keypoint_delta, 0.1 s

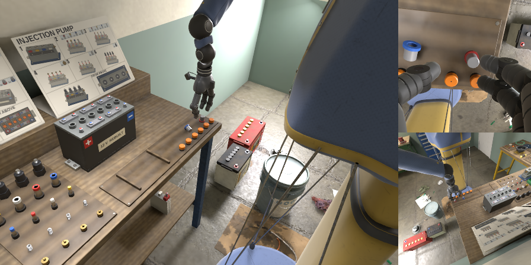R 69 663 1038, 3 100 4, 50 -6 87, 50, tips 0 -44 177, 15 29 178, -15 29 178. Base. Camera 1565, 5 61 79, 100 -9 0

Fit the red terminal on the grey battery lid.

R519509507511499509487502486t500513500i500494500m500494500
